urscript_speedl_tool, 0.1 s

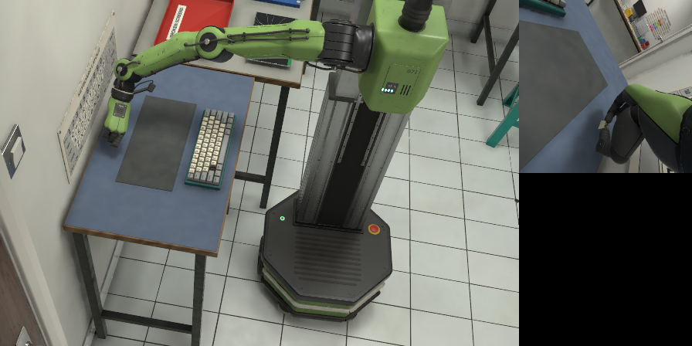R -294 1493 1246, -37 93 -3, 8 0 -100, 4, tips 18 33 106, 18 59 109, 6 44 65, -10 41 57. Base. Camera 1517, 8 79 61, 99 -10 0

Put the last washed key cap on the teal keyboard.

speedl(in_tool([-0.039, -0.003, -0.100, 0.00, 0.00, 0.00]), a=5)
rq_move(254)
set_thumb([0.000, 0.000, 0.000])
set_index([0.000, 0.000, 0.000])
set_middle([0.000, 0.000, 0.000])
set_ring([0.000, 0.000, 0.000])
set_base([0.000, 0.000, 0.00])
